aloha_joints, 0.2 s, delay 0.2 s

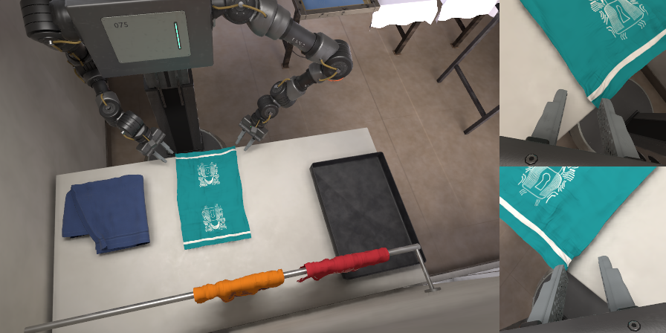R joints -30 4 -17 117 -30 -55 -1, 244 -48 855, 32 48 -82, 74 -66 -10, 35. L joints 38 63 -122 116 17 -21 48, 245 269 855, 30 -50 -81, -76 -64 12, 35. Torso joints 926. Base. Camera 865 91 2089, -38 14 -91, 20 98 7
[0.665, 1.102, -2.129, 2.032, 0.305, -0.364, 0.846, 0.32, -0.522, 0.069, -0.305, 2.037, -0.530, -0.967, -0.017, 0.32, 0.926, 0.000, 0.000, 0.000]

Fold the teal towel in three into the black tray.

[0.698, 1.109, -2.131, 2.082, 0.274, -0.440, 0.739, 0.32, -0.488, 0.082, -0.344, 2.065, -0.513, -1.039, -0.101, 0.32, 0.926, 0.000, 0.000, 0.000]
